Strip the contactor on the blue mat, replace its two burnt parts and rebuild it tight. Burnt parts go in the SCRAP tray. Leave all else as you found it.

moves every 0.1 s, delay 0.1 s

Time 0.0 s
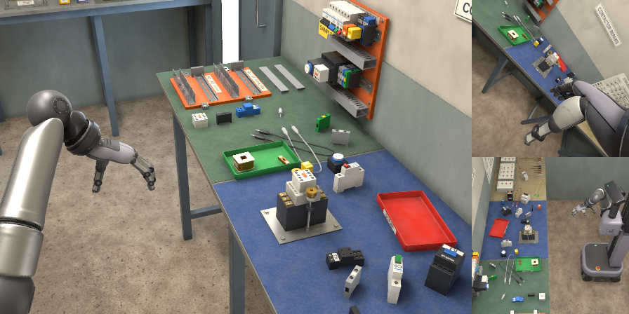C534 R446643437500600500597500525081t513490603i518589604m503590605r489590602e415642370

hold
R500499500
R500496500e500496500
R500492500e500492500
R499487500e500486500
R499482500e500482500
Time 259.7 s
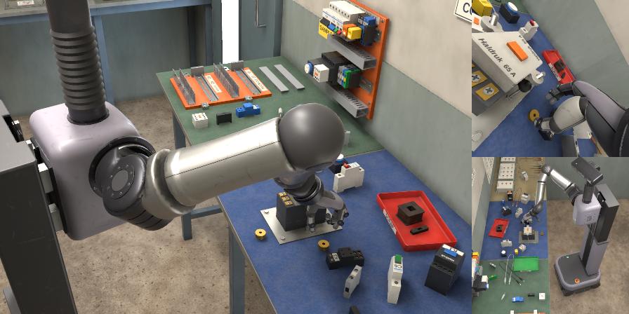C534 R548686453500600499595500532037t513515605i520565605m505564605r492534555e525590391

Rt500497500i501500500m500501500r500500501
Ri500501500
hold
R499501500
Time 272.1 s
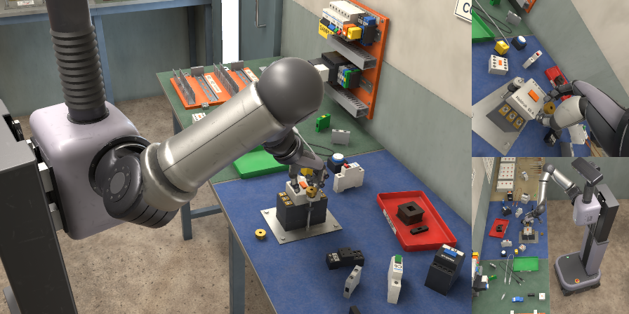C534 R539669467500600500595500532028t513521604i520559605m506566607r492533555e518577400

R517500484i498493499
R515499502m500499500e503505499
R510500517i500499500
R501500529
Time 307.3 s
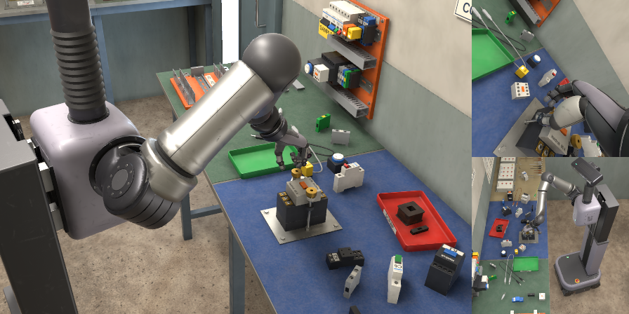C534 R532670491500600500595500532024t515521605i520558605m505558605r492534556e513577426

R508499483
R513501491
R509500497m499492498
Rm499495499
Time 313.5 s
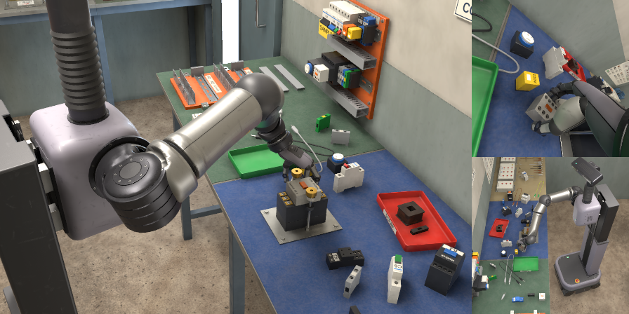C534 R541694507500600500594500465053t513507604i520572605m505572605r492534556e509606454

Rt500502500i500499500m500499500
Rt500506500i500495500m500495500
hold
Rt500505500i500495500m500495500
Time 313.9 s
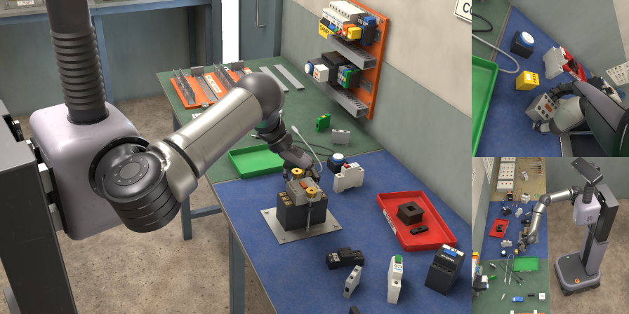C534 R541693507500600500594500465047t513510604i520569605m505569605r492534556e509605454

Rt500504500i500495500m500495500
Rt500504500i500495500m500495500
Rt500504500i500495500m500495500
Rt500501500i500499500m500499500
Rt501512498i499495499m500495498r500500499
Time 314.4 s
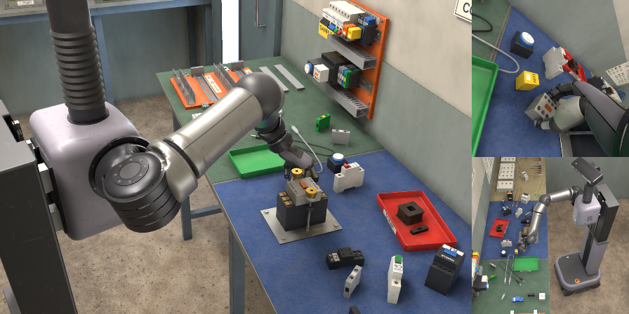C534 R541693507500600500594500465037t513513605i520563606m505563605r492534556e509605454

Rt502523495i499490498m500491497r500500497
Rt502529492i499486497m500487496
hold
Rt502528491i498484496m499486495r500500498
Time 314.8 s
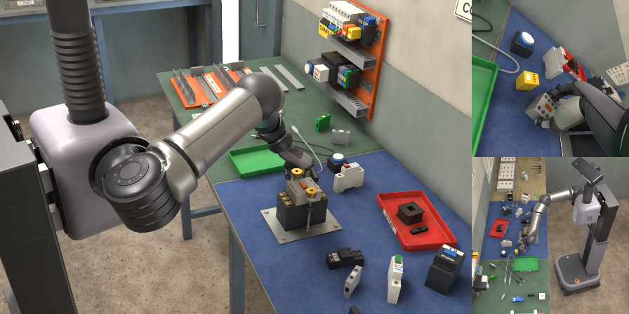C534 R541693507500600500594500465034t513516604i520563605m506563605r492534553e509605454

Rr500500498
Rr500500498
hold
Rr500500498
hold
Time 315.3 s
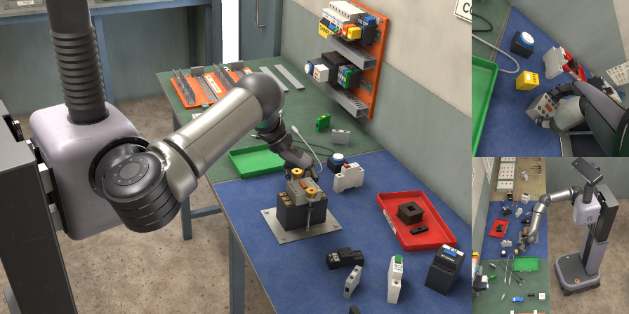C534 R541693507500600500594500465034t513516604i520563605m505563605r492534550e509605454

hold
Rm500486496r500501498
R499499499
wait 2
R499498500r500501499
R499489500
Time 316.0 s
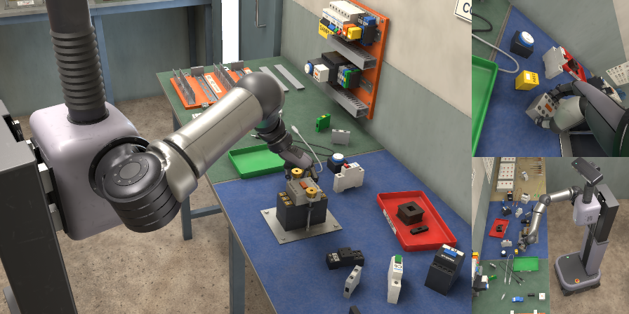C534 R541693507500600500594500465034t513516604i520563605m505563605r492535548e509605454

R499477499
R499462495500497500500
R498452489500494500500
R498446482500489500500
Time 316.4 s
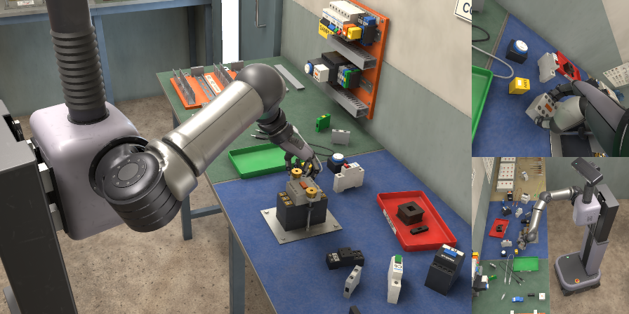C534 R541685506500600500595500467034t513516604i520563605m505563605r492536547e510600452

R497446476500486500500
R497450472500482500500
R497456468500480500500
R497468461499475500500
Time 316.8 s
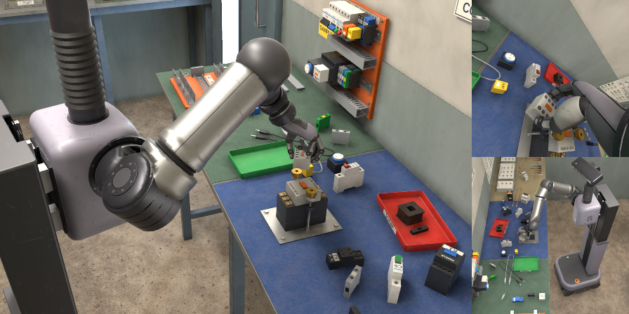C534 R540666497500600501599500485034t513516604i520563605m505563605r492536547e511584438

R496480454499471500500
R496492453499471500500
R496501458500474500500
R496511472500482501500
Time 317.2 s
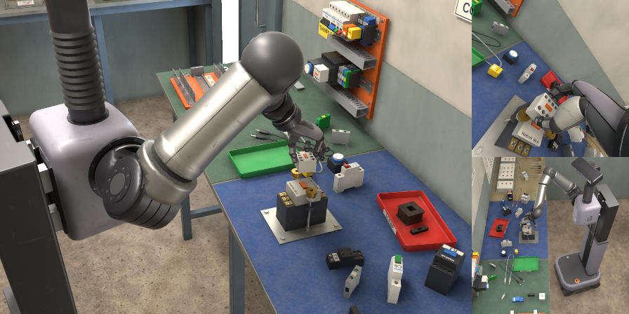C534 R539659481500600500598500520034t513516604i520563605m505563605r492536547e513573416

R497518486500490501500
R498515496
R499508500
hold
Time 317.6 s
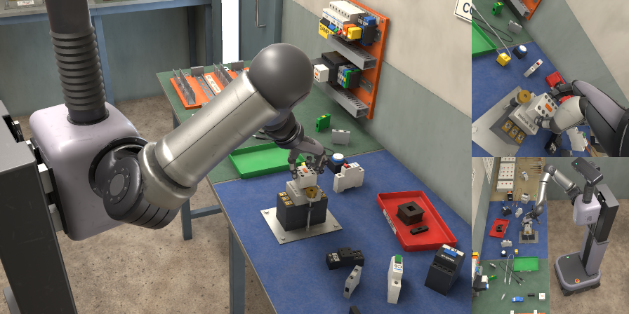C534 R539664476499600500595501532034t513516604i520563605m505563605r492536547e515574408

hold
hold
R499501501500500499500t504538484i498478494m500480493
R499504501t504541482i498477493m500479492
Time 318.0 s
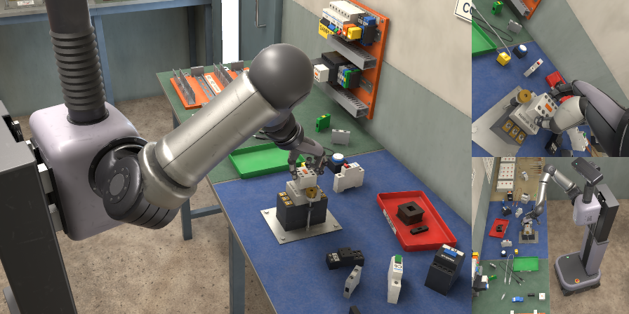C534 R539665476499600500595501532034t513516604i520563605m505563605r492536547e515574408

R499506501t504543480i498475492m499477491
R499508501t505543480
R499510501
R499512500
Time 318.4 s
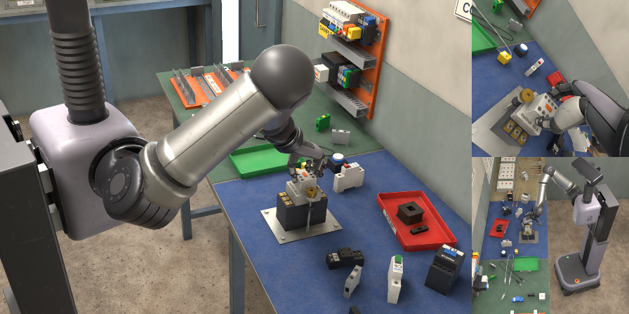C534 R539667476500600501595500532033t512516604i521562605m505562605r492536547e516575409

R498514499
R499518499
R499520500
R499522499
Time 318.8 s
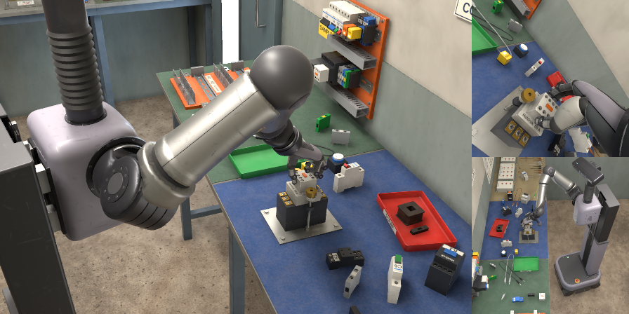C534 R539668476501600502595498532033t512516604i521562605m505562605r492536547e517576410

R499521499
R499519499
R499514499
R498507499
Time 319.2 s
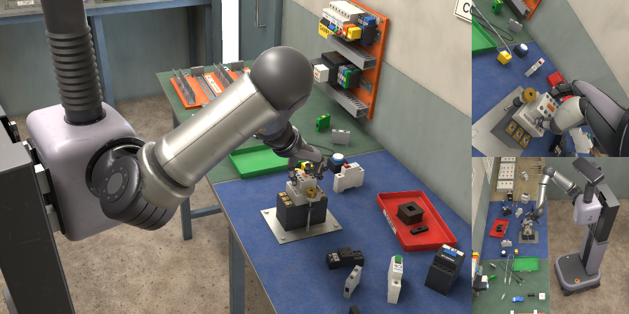C534 R539669476502600502595497532033t511516604i521561605m505562604r492536547e517577411

R498502499
R498499499
R498498499
hold
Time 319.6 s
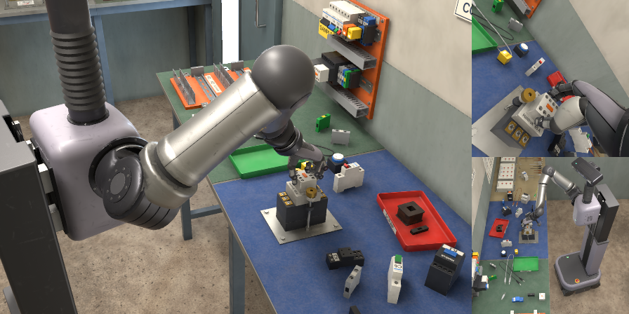C534 R539668476501600501595499532033t512515604i521561605m505562604r492536547e516576410

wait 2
Rt505541483i497479494m500480493
R498498499t505538485i497480494m500481493
Rt504536487i497481495m499482494
Rt503534487i497482495m498483494
Rt503533489m498483495
Ri498483496m499484495
Rt503532490
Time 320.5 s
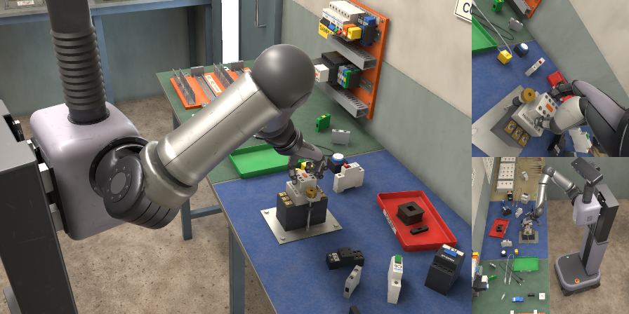C534 R539668476501600501595499532034t512515605i521562605m505562605r492536547e516576410

R498499500500500500500i498484496
hold
hold
hold
R499499500500500500500
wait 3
Rt503530490m500485495
Rt501515497i499492499m500493498
Rt500499500i500501500m499500500
Rt500498500i500502500m500502500
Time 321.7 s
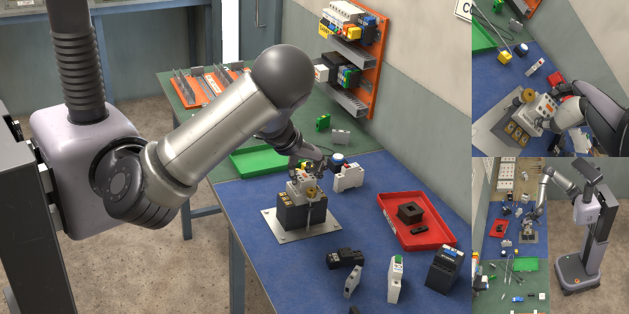C534 R539668476501600501595499532034t512515605i520562606m505562605r492536547e516576410

Rt500498500i500503500m500503500
Rt500497500i500503500m500503500
Rt500492499i500508500m500508500r500499502
Rt501495500i500505500m500506500r500498505
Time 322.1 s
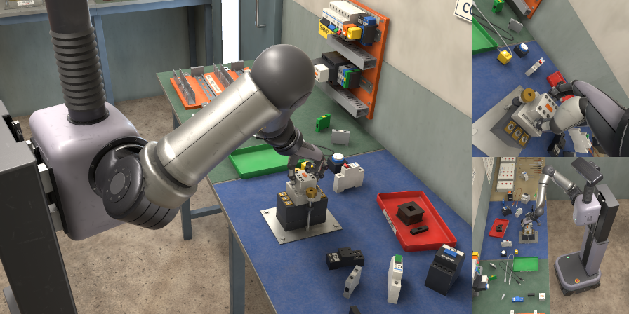C534 R539668476501600501595499532041t512512605i520565606m505565605r492536547e516576410

Rt501498500m500503500r500498505
Rr500499505
Rt500502500m500499500r500500504
Rr500500503
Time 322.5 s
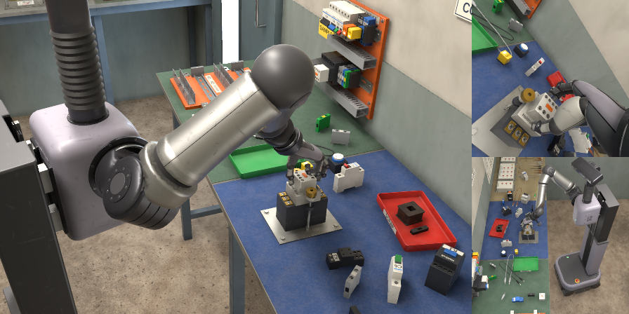C534 R539668476501600501595499532050t512507605i520570606m505571605r492534552e516576410

Rt500501500
Rr500500501
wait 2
R498483500t500495500i499506500m500506500
R497467499t500493500i499507500m500507500
